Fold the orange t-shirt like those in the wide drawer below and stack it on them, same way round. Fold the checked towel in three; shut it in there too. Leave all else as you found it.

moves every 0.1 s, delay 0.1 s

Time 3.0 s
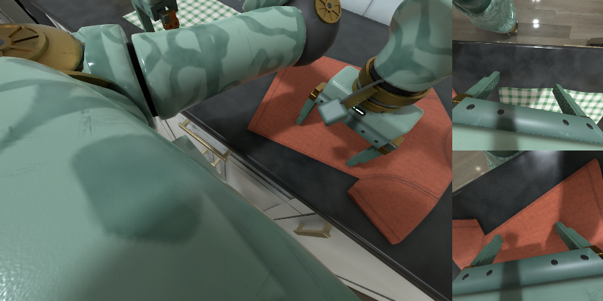C566 R547576290500600500435500576110e590503234 L465562340500600501435499576110e526538315 E550566

hold
E491495
E467483
E434466
E402449
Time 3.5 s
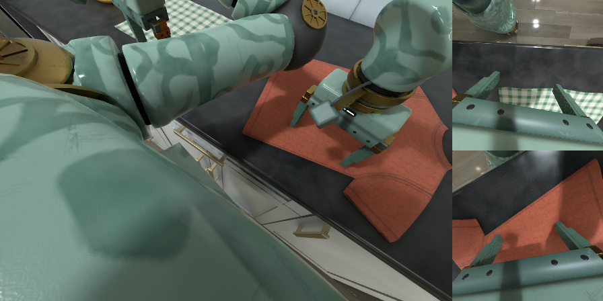C562 R540577294500600500427500568110e589504244 L453563334500600500427499568110e516539316 E543562

E380437
E373433
E381438
E404450
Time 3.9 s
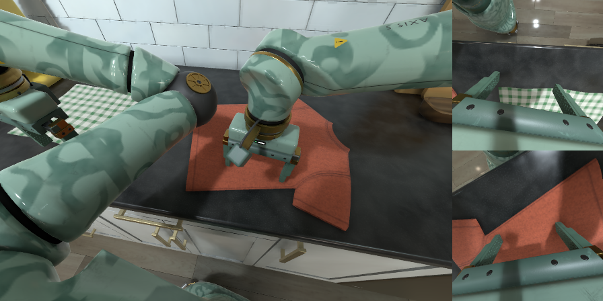C546 R504582303500600500402500522110e572509284 L409568294499600500402499522110e473544310 E512546

E438468
hold
hold
hold
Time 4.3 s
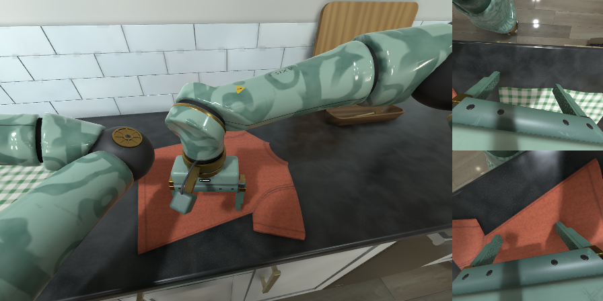C540 R489584301500600500400500501110e559511297 L398570272499600500400499501110e456546302 E500540

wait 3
R500499499 L500499499
R500496499 L500497499
R500491499e500492497 L500491499e502489496
R500484499501500500500e500485494 L500484498501500500500e504481493
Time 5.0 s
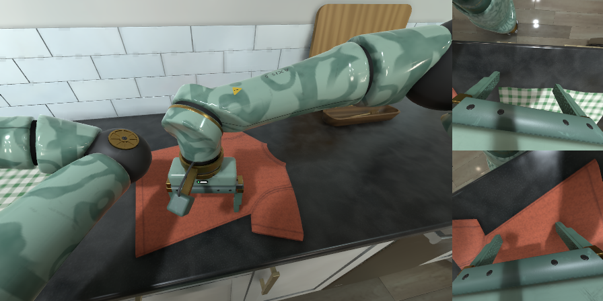C540 R489583301500600500400500500110e559510297 L397570272499600500400499500110e456544301 E500540

R500478498e500480492 L500479498e505477491
R500475498e500478492 L500475498e505475491
R501475500e500477491 L501474500e505474491
R501477500e500478492 L501477500e504477492
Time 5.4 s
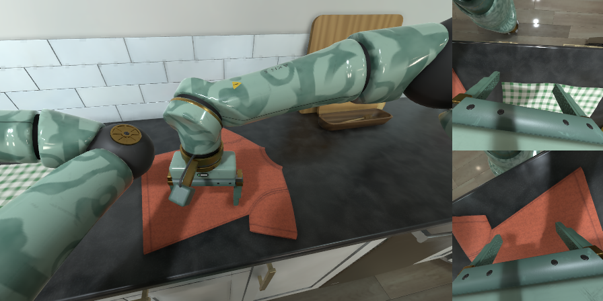C540 R489582306500600501400500500110e559509298 L397569276499600501400499500110e459542302 E500540

R500481499e499482494 L500482499e503482493
R500481500e499483494 L500482500e503482493
R500482500e499483494 L500482500e503482493
R500483499e499483495 L500483499e502483493
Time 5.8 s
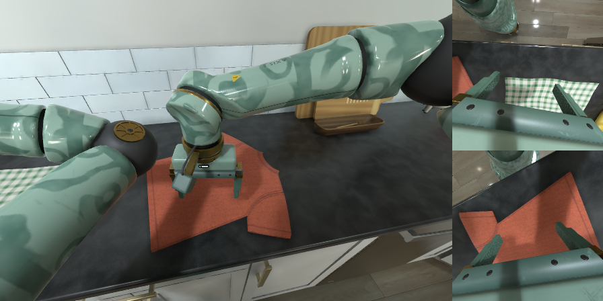C540 R489581309500600500400500500110e559509299 L398568280499600501400499500110e460542302 E500540

R500482499e499482495 L500482499e502482493
R500481500e499482495 L500481500e503482493
R500481500e499482495 L500481500e503481493
R500480500e499481495 L500480500e502480493
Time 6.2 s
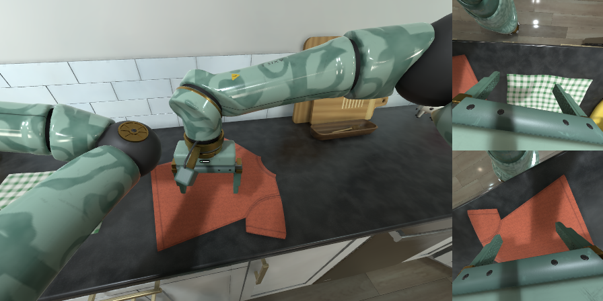C540 R489582313500600500400500500110e558510300 L397569283499600501400499500110e461543303 E500540

R500479500e499480494 L500478500e502479493
R500482500e499481495 L500481500e503481493
R500487500e499485497 L501487500e503486494
R500493500499500500500e499492498 L501493500499500500500e502493496
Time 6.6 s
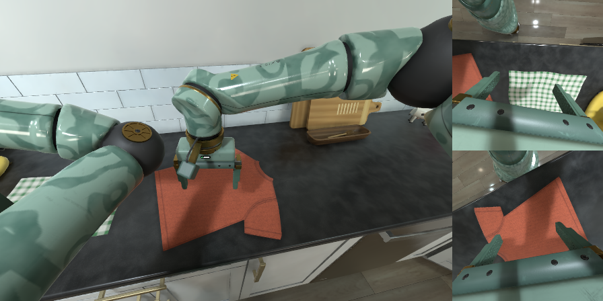C540 R489584317500600501400500500110e558512301 L397570287499600501400499500110e462544303 E500540

L500498500
hold
hold
hold
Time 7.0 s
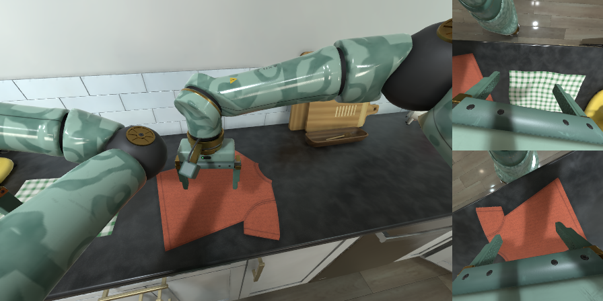C540 R489585317500600499400500500110e557513302 L397571288499600500400499500110e462546303 E500540

hold
B498500501
L500499500 B492500502
B483500504
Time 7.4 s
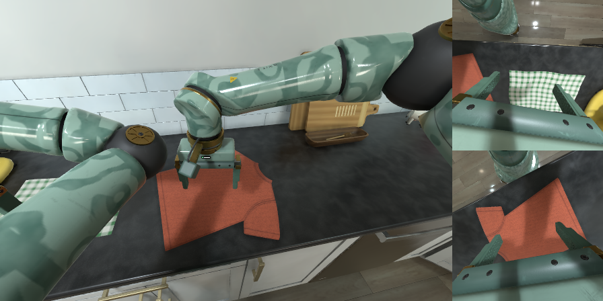C540 R489585317500600499400500500110e557513301 L397571287499600500400499500110e462546302 E500540

B473500506
B465500509
B457499511
B451499512
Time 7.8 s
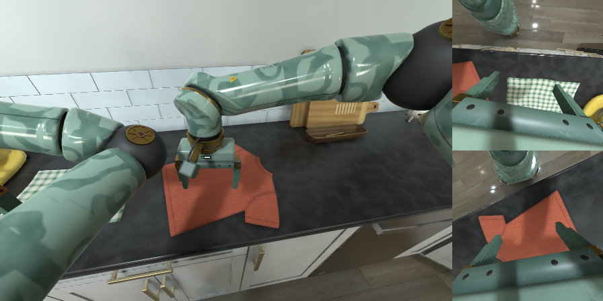C540 R489585317500600499400500500110e557513299 L397571288499600500400499500110e462546301 E500540

R501499499 B445500513
B440500515
B437499516
B434499516
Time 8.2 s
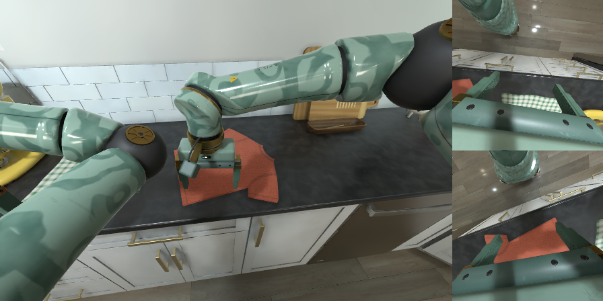C540 R489585317500600499400500500110e557513299 L397571288499600500400499500110e462546300 E500540

B432499516
B433499517
B434499517
B436499515
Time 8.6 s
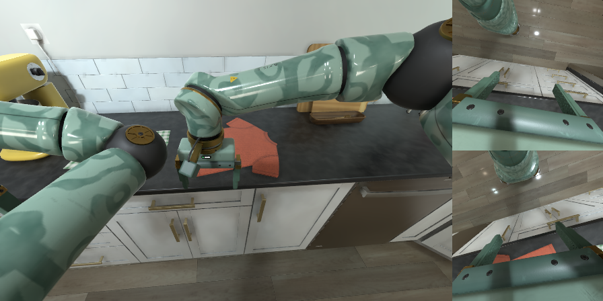C540 R489585318500600500400500500110e557513299 L397571288499600500400499500110e462546300 E500540

B439499514
B444499514
B450499513
B456500511
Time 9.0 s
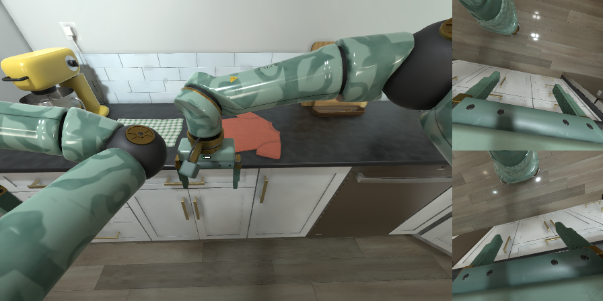C540 R489585318500600500400500500110e557513300 L397571288499600500400499500110e462546301 E500540

B465500509
B472500507
B481500504
B490500502
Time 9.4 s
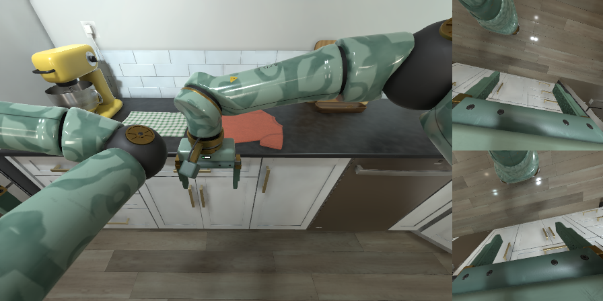C540 R489584318500600500400500500110e557513302 L397571288499600500400499500110e462546303 E500540

hold
hold
hold
hold
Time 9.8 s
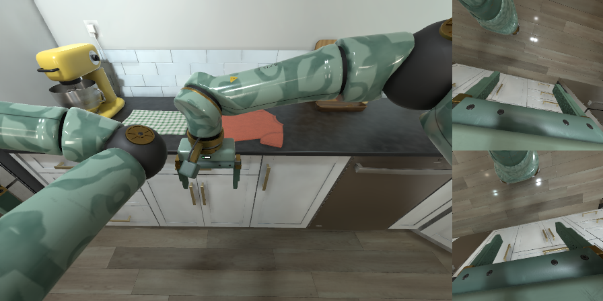C540 R489585317500600499400500500110e558513301 L397571288499600500400499500110e462546303 E500540

hold
R500501500 L500501500
R500507501e500507502 L500507501e500506502
R500514500e501515504 L500513500e500512504
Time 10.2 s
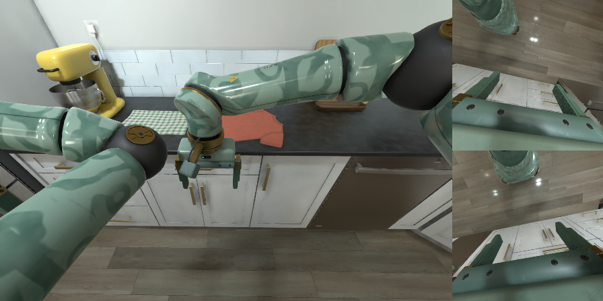C540 R489585318500600500400500500110e557514302 L397571288499600500400499500110e462547304 E500540

R500519500e501520506 L500519500e500517505
R500524500e501522506 L500524500e500522505
R500524499499500500500e501522506 L500523500e500523506
R500521500e501522506 L500521500499500500500e499521506
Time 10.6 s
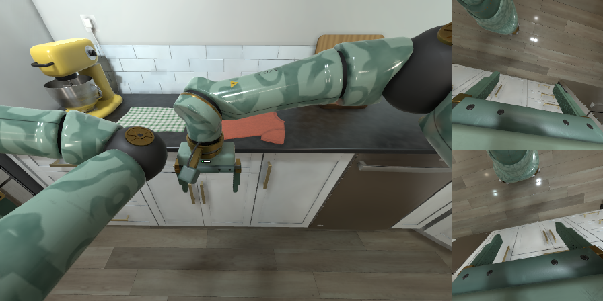C540 R489587315500600499400500500110e558515302 L397573285499600500400499500110e462548303 E500540

R500520500e501521506 L500520500e499520506
R500518499e501518506 L500518499e499517506
R500516499e502517505 L500516499e499515507
R500518500e502520506 L500518499e498517508
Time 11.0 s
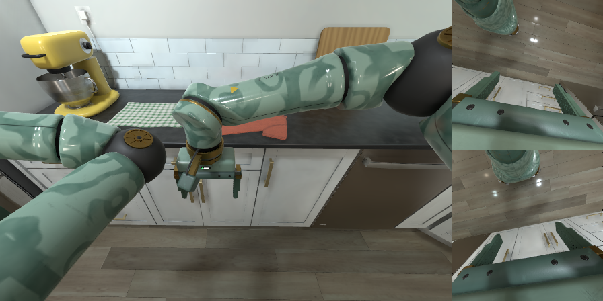C540 R489587311500600499400500500110e558515301 L397573282499600499400499500110e462547303 E500540

R501521500e502522507 L500521500e498520508
R500521500e501521507 L500521500e498519508
R500519499e501520507 L500519499e498518508
R500518498e501519507 L500518498e497517508
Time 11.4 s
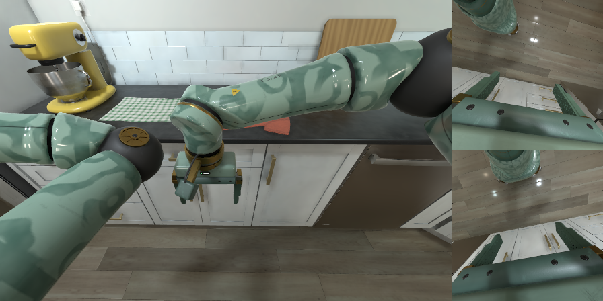C540 R489587307500600499400500500110e559515300 L397573278499600499400499500110e461546302 E500540

R500516499e501518507 L500516499e497515508
R500512499501500500500e501516506 L500513499501500500500e497511509
R500506499e501509503 L500507499e497505506
L500501498
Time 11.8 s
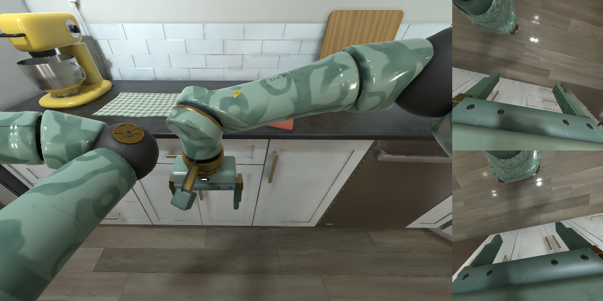C540 R489584303500600499400500500110e559513298 L397571273499600500400499500110e459542301 E500540

R500499498
hold
hold
hold
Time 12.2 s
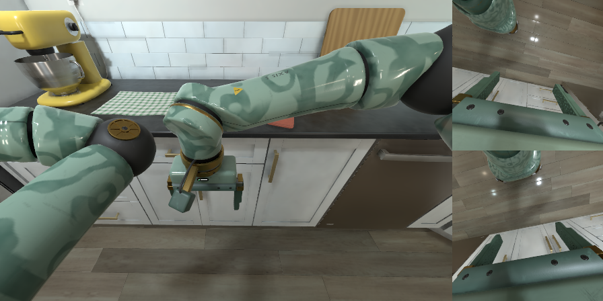C540 R489584303500600500400500500110e559513299 L397570273499600500400499500110e459542301 E500540

hold
L498499499499499501500
L494497497498499503500
L489496496496498505500
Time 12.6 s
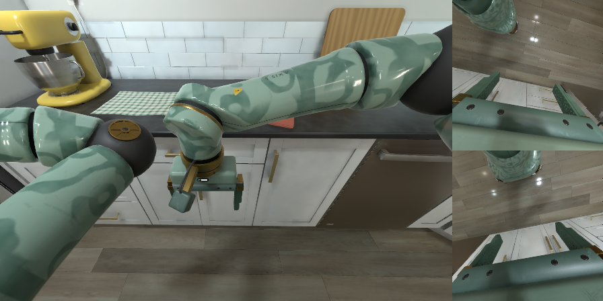C540 R489584303500600500400500500110e559513298 L397570273498600499400498500110e459543301 E500540

L485494494495497507500
L481492493493497510500
L477489492491497512500
L474485491490496514500
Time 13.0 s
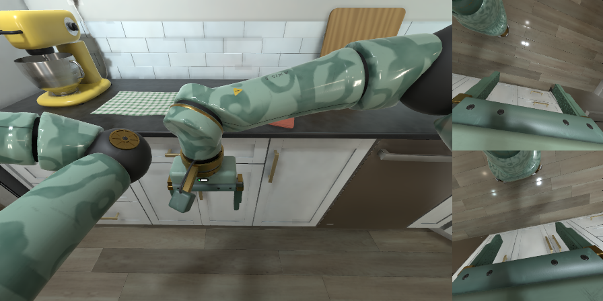C540 R489584303500600500400500500110e559513298 L389567270486598489401485496110e454550302 E500540

L473480490488495517500
L472476491485495520500
L472471494483496522500
L474466498482497524500
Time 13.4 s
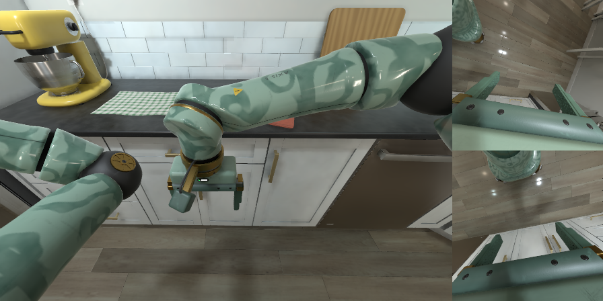C540 R489584303500600500400500500110e559513298 L377557267462587468409458495110e444564301 E500540

L478461502479498527500
L483458510477500529500
L489457520475502532500
L497461531473504534500
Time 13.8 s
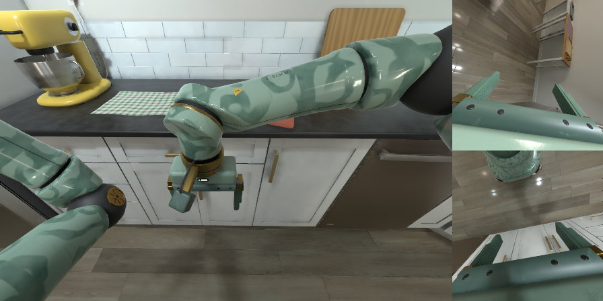C540 R489584303500600500400500500110e559513298 L368539270433549444435425513110e431582293 E500540

L506467543470506535500
L516478556467510536500
L527493566464513536500
L546506569459513539500e474532451
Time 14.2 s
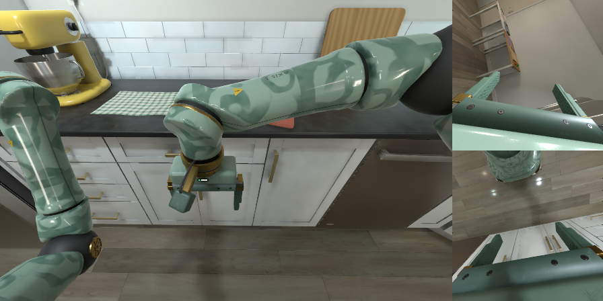C540 R489584303500600500400500500110e559513298 L374527291418479446483419557110e417598275 E500540

L578513569454509545500e484528453
L608515562455504550500e495522462
L622517550461499552500e500515473
L624523542466492554500e498509481
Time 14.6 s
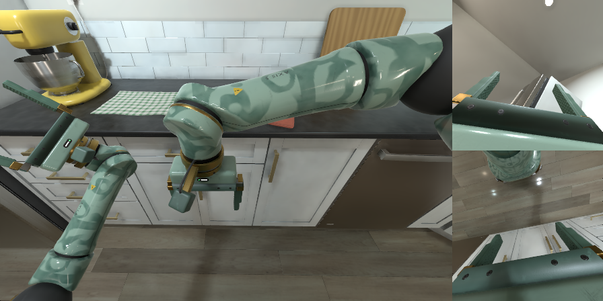C540 R489584303500600500400500500110e559513298 L411533320456411492528478593110e414608259 E500540

L614532537472483556500e490502487
L599544535479475559500e481496492
L580557534485471561500e476492495
L563569533490471559500e476491496
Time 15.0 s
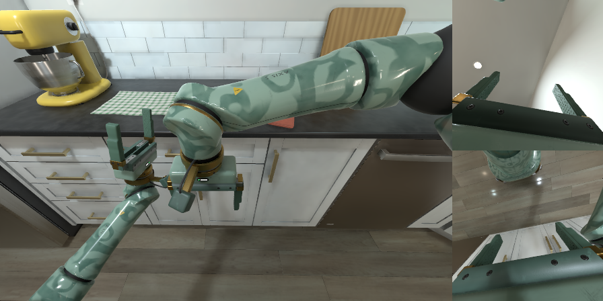C540 R489584303500600500400500500110e559513298 L458550336533410529494528596110e408608255 E500540

L548574529494472555500e482492497
L537573524497475551500e488495497
L528568519499478547500
L519563515501479544500
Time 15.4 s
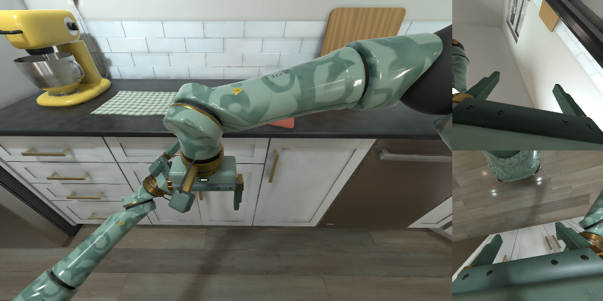C540 R489584303500600500400500500110e559513298 L478582348570457557440507580110e404606253 E500540

L509557512503480542500
L500551510505481540500
L493543508506482537500
L488537507507482535500
